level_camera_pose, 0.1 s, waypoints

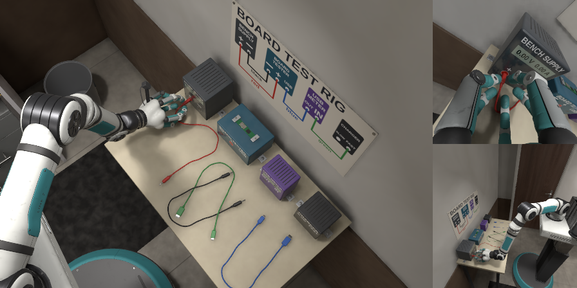R -136 1309 694, 71 45 53, 46 27 -85, 33, tips 0 -24 147, 23 -7 147, 14 19 147, -15 21 147, -23 -7 147. Base. Camera 1369, -1 92 39, 100 1 0
R466827423571545553546527415033t500500500i500500500m500500500r500500500l500500500 B500500500

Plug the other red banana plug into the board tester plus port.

R462822420565554554548526416030r502497500
